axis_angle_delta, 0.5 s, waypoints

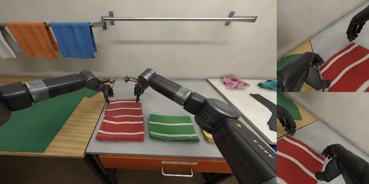R 671 13 245, -9 14 -99, 99 12 -7, 58, tips 15 10 125, 21 84 125, 4 83 125, -13 84 122, -27 86 110. L 657 190 244, -7 -15 -99, -100 6 6, 58, tips 15 -10 124, 21 -83 125, 4 -84 125, -12 -84 121, -27 -86 109. Base. Head 0 30. Camera 148 1 682, 80 0 -60, 0 -100 0

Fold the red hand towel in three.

right position: 3.5 1.0 -3.0; rotation: -0.29 -0.62 0.73 2.7; gripper: 5.8; thumb: 0.0 0.0 0.0; middle: 0.0 0.0 0.0; ring: 0.0 0.0 0.0; little: 0.0 0.0 0.0
left position: 3.7 0.6 -2.9; rotation: 0.56 -0.66 0.49 2.0; thumb: 0.0 0.0 0.0; ring: 0.0 0.0 0.0; little: 0.0 0.0 0.0
